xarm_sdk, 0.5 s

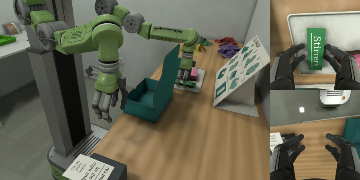R 459 -288 942, 0 0 -100, -1 100 0, 60, tips 19 -38 147, 18 38 147, -18 38 147, -18 -38 146. L 560 267 820, 0 0 -100, -2 100 0, 57, tips 18 37 146, 18 -36 147, -18 -36 147, -18 36 147. Base. Camera 757 -691 1317, -40 76 -51, 88 48 2
right.set_servo_cartesian([458.7, -287.8, 941.8, -179.9, 0.0, -179.7])
right.set_gripper_position(404)
right.move_thumb(18.5, -38.0, 146.5)
right.move_index(18.4, 37.9, 146.6)
right.move_middle(-18.4, 38.5, 146.7)
right.move_ring(-18.4, -38.3, 146.4)
left.set_servo_cartesian([560.4, 267.3, 820.4, -179.9, -0.1, -178.6])
left.set_gripper_position(385)
left.move_thumb(18.4, 36.8, 146.4)
left.move_index(18.4, -36.3, 146.7)
left.move_middle(-18.4, -36.4, 146.8)
left.move_ring(-18.4, 36.4, 146.7)
base.move(0.0, 0.0, 0.0)

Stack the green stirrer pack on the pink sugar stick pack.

right.set_servo_cartesian([458.6, -288.0, 941.8, -179.8, 0.0, -179.7])
right.set_gripper_position(401)
right.move_thumb(18.5, -38.3, 146.5)
right.move_index(18.4, 38.2, 146.6)
right.move_middle(-18.4, 38.6, 146.6)
right.move_ring(-18.4, -38.3, 146.5)
left.set_servo_cartesian([560.4, 267.4, 820.5, -179.9, -0.1, -178.6])
left.set_gripper_position(260)
left.move_thumb(18.4, 26.4, 146.5)
left.move_index(18.4, -28.4, 146.6)
left.move_middle(-18.4, -27.6, 146.4)
left.move_ring(-18.4, 28.0, 146.3)
base.move(0.0, -0.1, 0.0)
